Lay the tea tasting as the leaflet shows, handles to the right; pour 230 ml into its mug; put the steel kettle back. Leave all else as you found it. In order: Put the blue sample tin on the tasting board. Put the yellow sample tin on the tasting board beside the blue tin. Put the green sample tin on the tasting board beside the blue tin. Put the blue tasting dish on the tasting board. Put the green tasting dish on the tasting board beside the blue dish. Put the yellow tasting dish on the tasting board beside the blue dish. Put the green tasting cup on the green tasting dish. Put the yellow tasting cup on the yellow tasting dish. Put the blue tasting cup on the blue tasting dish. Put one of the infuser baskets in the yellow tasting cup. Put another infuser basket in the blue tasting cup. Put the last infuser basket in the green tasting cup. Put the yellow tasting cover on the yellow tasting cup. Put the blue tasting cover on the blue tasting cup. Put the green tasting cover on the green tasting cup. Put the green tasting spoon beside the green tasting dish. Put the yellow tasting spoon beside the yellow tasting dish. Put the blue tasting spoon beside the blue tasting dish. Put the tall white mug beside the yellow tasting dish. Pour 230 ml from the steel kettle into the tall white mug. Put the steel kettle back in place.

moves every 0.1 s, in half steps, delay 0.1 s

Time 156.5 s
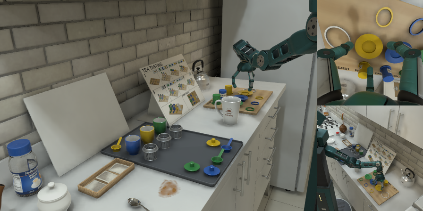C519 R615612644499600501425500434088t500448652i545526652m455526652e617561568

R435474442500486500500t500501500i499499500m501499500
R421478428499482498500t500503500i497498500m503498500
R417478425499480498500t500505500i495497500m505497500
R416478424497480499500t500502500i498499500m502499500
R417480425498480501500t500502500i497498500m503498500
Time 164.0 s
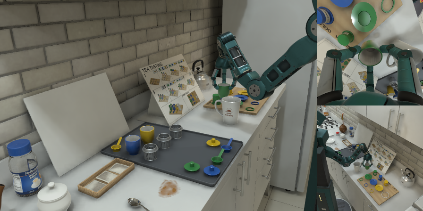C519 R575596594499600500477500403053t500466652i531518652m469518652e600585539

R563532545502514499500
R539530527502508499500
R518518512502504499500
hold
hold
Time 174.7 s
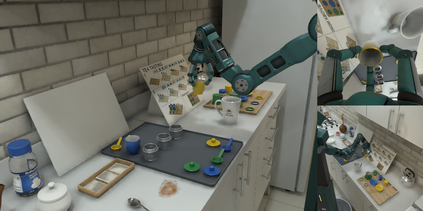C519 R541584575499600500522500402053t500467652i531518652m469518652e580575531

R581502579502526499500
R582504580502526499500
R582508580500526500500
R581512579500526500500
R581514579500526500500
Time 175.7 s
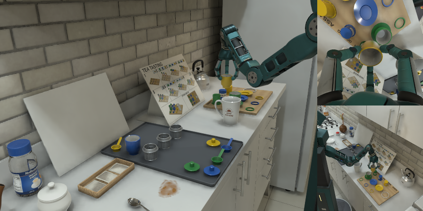C519 R581590613500600500479499402053t500467652i531518652m469518652e602575552

R578528575500522500500
R578530575501520502500
R577530576503520501500
R576530575502518499500
R575528573502518499500
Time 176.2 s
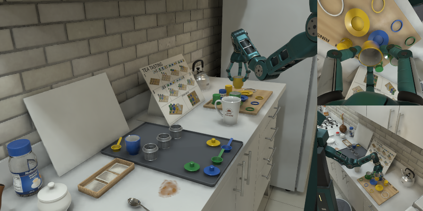C519 R604598634499600499459499409053t500467652i531518652m469518652e613570561

R562528562503514501500
R542528542503510501500
R522520522
R506508508
R500502500502500499500
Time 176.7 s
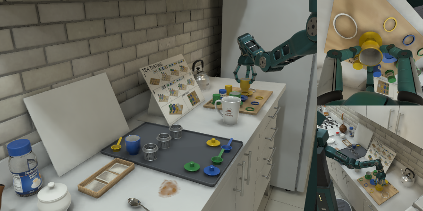C519 R616605646499600500451499413053t500467652i531518652m469518652e620563567

hold
R499500498
hold
hold
R502502499
R503506498
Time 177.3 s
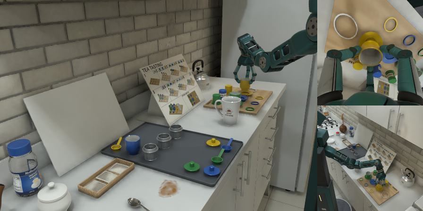C519 R616605646500600500451500413053t500467652i531518652m469518652e620563567

R506510498
R504510499
R502512499
R500512500i483492494m517491494
R500512500i483492494m517491494
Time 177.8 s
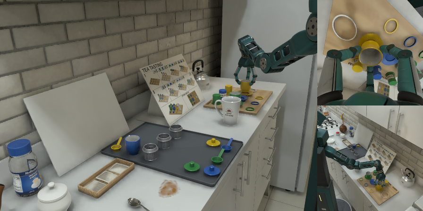C519 R616607646500600500451500413053t500467652i531518652m469518652e620564567

R500510500i483492494m517491494
R501510497i483492494m517491494
R502510499i483492494m517491494
R500506500i483492494m517491494
Ri483492494m517491494
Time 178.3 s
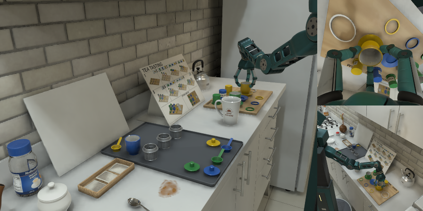C519 R616610645500600500451500413053t500467652i531518652m469518652e620565566

Ri483492494m517491494
Ri483492494m517491494
Rt500509498i487494496m513493496
Rt500503499i496498499m505498499
Rt500499500i501500500m499500500
Rt500499500m499501500
Rt500498500i501501500m499501500
Rt500498500i502501500m498501500
Rt500494500i505503500m495503500
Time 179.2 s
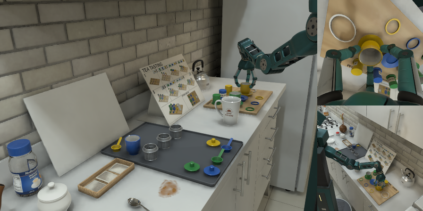C519 R616611646500600500451500413058t500464652i533519652m467519652e620565566

Rt500493500i506503500m494503500
Rt500494500m496502500
Ri502501500
R500498500
R499482498
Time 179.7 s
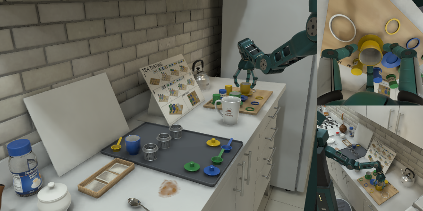C519 R616611646500600500451500413071t500456652i538522652m462522652e620565566

R497462495
R477448477501494502500
R457448454501488502500
R436462432501482502500
R424478421503480501500
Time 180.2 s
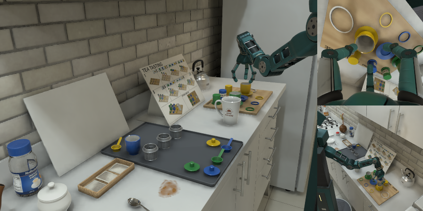C519 R611600640499600501456501410071t500456652i538522652m462522652e618567564

R418488415501478502500
R419490414500476500500
R420490416500474500500
R420490416501474502500
R419490417501474502500
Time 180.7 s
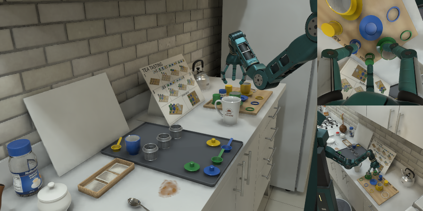C519 R590597619498600504475503403071t500456652i538522652m462522652e610578552

R419490417501472502500
R420492416501472502500
R420494416499472503500
R420494416499470503500
R420494419501468502500
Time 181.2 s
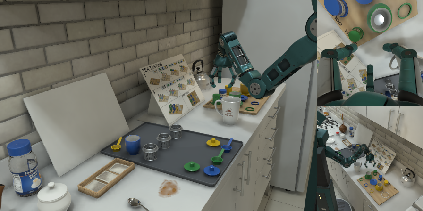C519 R569595598495600505500505400071t500456652i538522652m462522652e601584541

R420496419501470502500
R419498417499470503500
R420500416499470503500
R422500418501468502500
R422500418502468503500
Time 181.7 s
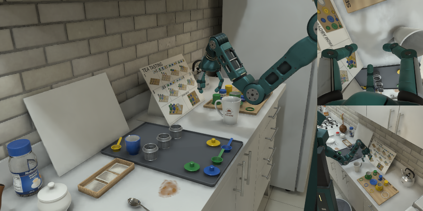C519 R548594577493600504527506404071t500456652i538522652m462522652e593586530

R422502418501470504500
R422504418499470503500
R420504419499470503500
R419504417501472504500
R419508417501472504500
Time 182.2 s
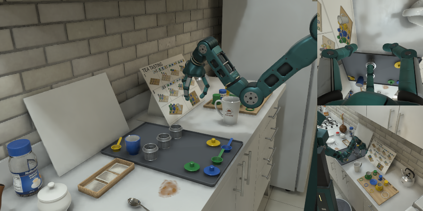C519 R527595556490599503552508415071t500456652i538522652m462522652e585585520

R422508418501472504500
R422510418499472503500
R422510418499474503500
R422512418501476504500
R421512420501476504500
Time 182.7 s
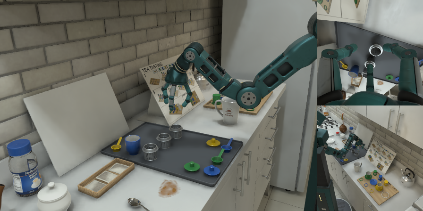C519 R506597535487599500570509429071t500456652i538522652m462522652e578582510

R423514419501476504500
R422514418501478504500
R422516418501480504500
R421516420499480506500
R421514420499480506500
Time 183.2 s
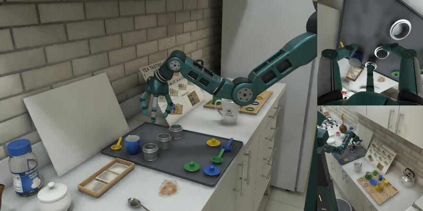C519 R485601514485599498583512445071t500456652i538522652m462522652e569575501

R422514422501482504500
R428514428501484504500
R445514443501488504500
R463512462499492503500
R482508483499496503500
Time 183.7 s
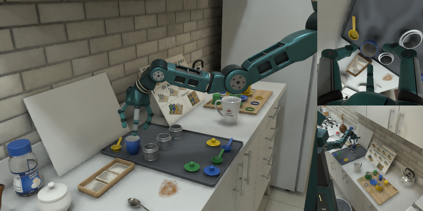C519 R468605496483599496589514457071t500456652i538522652m462522652e559561493

R492502496
hold
hold
R501516502
R501532502
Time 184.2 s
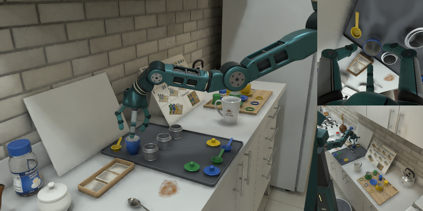C519 R466606495482598496590514458071t500456652i538522652m462522652e558558492

R501542502499498498500
R499538503
R499532503498500501500
R500524500
R502514499
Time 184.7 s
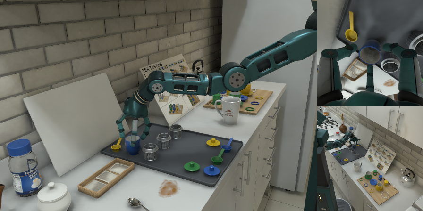C519 R466615495483598495590514458071t500456652i538522652m462522652e558559493

hold
hold
hold
Rt500505500i496498500m504498500
hold
Rt500505500i496498500m504498500
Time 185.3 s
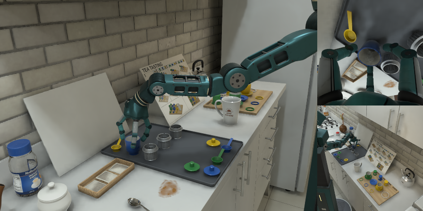C519 R466616495482598495590514458070t500457652i537522652m462522652e559559493

Rt500505500i496498500m504498500
Rt500505500i496498500m504498500
Rt500505500i496498500m504498500
Rt500499500i496498500m500500501
Rt500504499i495497499m506497499
Rt500510497i489493496m513493496
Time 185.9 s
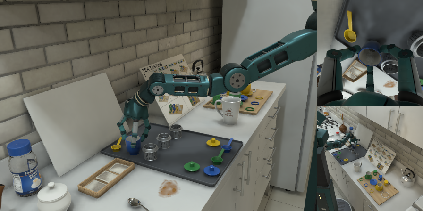C519 R466616495482598495590514458057t500464653i532518653m467519653e559559493

Rt500515496i484491494m518489493
R500490500t500513496i484491494
R500472500
R512454514500502500500
R535444535500506500500
R558448555500510500500
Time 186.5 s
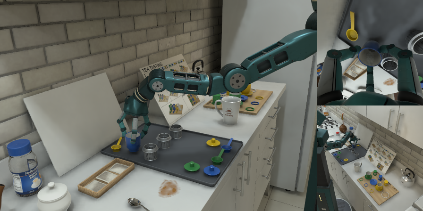C519 R467611496482598495590514458054t500466652i531518652m469518652e559561493

R571454568500512500500
R577460574499514498500
R578462575501514497500
R578464575501516497500
R578464575501516497500
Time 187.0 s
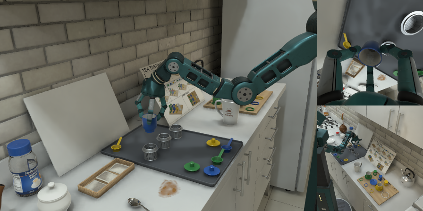C519 R484599512481598497585515449054t500466652i531518652m469518652e569575500

R580464577499518498500
R580466577500518500500
R578468578502520499500
R581472579501520497500
R581474579501522497500
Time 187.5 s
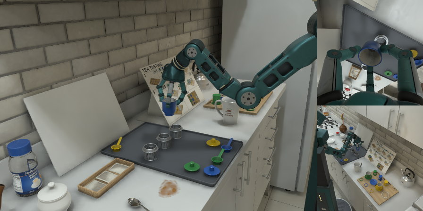C519 R505591531480598500576515436054t500466652i531518652m469518652e577581509

R581476579499524498500
R581478579499524498500
R582482580499524498500
R582486580501524497500
R582488580502526499500
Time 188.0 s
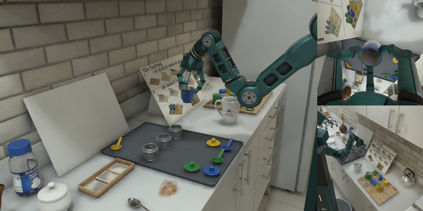C519 R526585551481598503561514422054t500466652i531518652m469518652e583584519

R581490579502526499500
R581492579500528500500
R581496579500528500500
R582498580500528500500
R583502579501528497500
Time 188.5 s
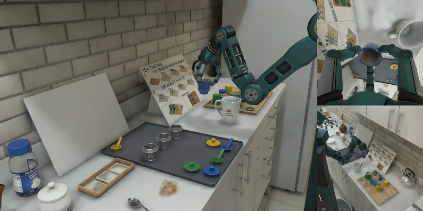C519 R547583571482598507541514410054t500466652i531518652m469518652e591585529

R582504577501528497500
R580508577502528499500
R581510579500528500500
R581514579500526500500
R581516579502526499500
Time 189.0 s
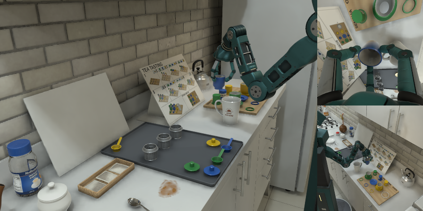C519 R568584591485598511518514403054t500466652i531518652m469518652e602585539

R580518577502526499500
R580518577502526499500
R580518577500524500500
R580520577500524500500
R572532570502520499500
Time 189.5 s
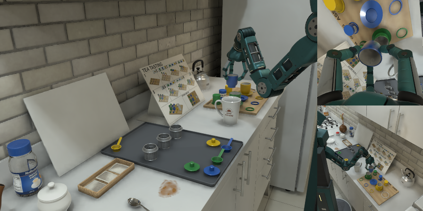C519 R587588609488598514498514401054t500466652i531518652m469518652e612585546

R560554558502516499500
R541564537503512501500
R519560518
R506542506
R500520500
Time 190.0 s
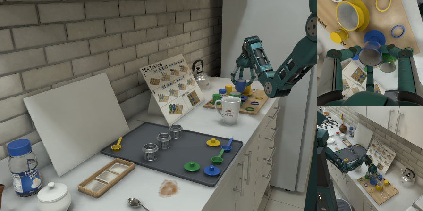C519 R603602624490598516483514402054t500466652i531518652m469518652e620587546

hold
hold
hold
R500502500499500498500
R500506500
R500510500499500498500
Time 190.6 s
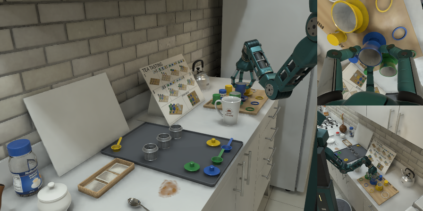C519 R603605624490598516483514402054t500466652i531518652m469518652e620588545

R500512500
R500510500
R500510500
R502510499
R502510499
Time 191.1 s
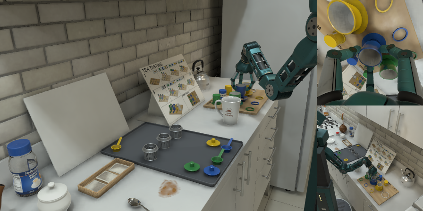C519 R603607624491598516483514402054t500466652i531518652m469518652e621588544

R500510500
R500512500
R500512500
R500510500
hold
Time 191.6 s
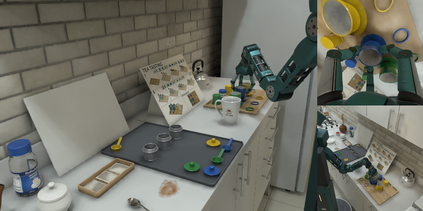C519 R603610624491598515483514402054t500466652i531518652m469518652e621589543

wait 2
Rt500506499i492495498m508495498
Rt500499500i499500500m501500500
Ri501500500m499500500
Rt500499500i501501500m499501500
Rt500498500i502501500m499501500
Rt500497500i502501500m498501500
Rt500492500i506503500m494503500
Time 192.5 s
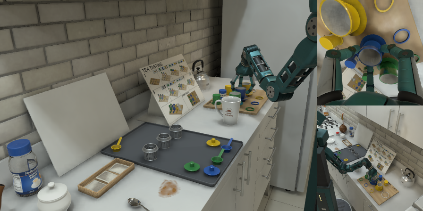C519 R603611624491598516483514402059t500463652i533519652m467519653e621589543

hold
hold
hold
R499492498
R499478498
